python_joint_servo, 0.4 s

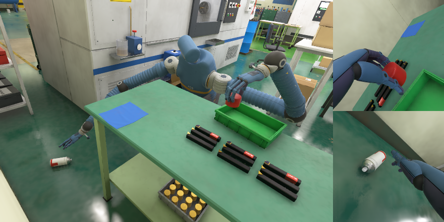R joints 77 45 -77 52 -152 29 -110, 938 -605 102, 11 -3 -99, 90 -42 11, 20, tips 62 121 83, 25 140 130, 5 172 118, -14 141 129. L joints 109 84 -35 112 101 -80 6, 627 520 979, 24 -10 -97, -87 41 -26, 69, tips 15 -2 144, 23 -86 143, 6 -86 144, -10 -81 137. Torso joints 21. Camera 1444 741 1365, -68 -51 -53, -64 76 10
right.servo_j([1.348, 0.778, -1.337, 0.905, -2.656, 0.499, -1.913])
right.gripper.move(0.020)
right.move_thumb(0.062, 0.121, 0.083)
right.move_index(0.025, 0.140, 0.130)
right.move_middle(0.005, 0.172, 0.118)
right.move_ring(-0.014, 0.141, 0.129)
left.servo_j([1.909, 1.472, -0.614, 1.950, 1.771, -1.401, 0.112])
left.gripper.move(0.069)
left.move_thumb(0.015, -0.002, 0.144)
left.move_index(0.023, -0.086, 0.143)
left.move_middle(0.006, -0.086, 0.144)
left.move_ring(-0.010, -0.081, 0.137)
torso.move(0.021)

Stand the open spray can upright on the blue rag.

right.servo_j([1.385, 0.632, -1.351, 0.730, -2.643, 0.467, -1.954])
right.gripper.move(0.021)
right.move_middle(0.004, 0.172, 0.117)
left.servo_j([1.909, 1.473, -0.613, 1.951, 1.772, -1.400, 0.113])
left.gripper.move(0.054)
left.move_thumb(0.017, -0.028, 0.146)
left.move_index(0.021, -0.063, 0.139)
left.move_middle(0.006, -0.074, 0.141)
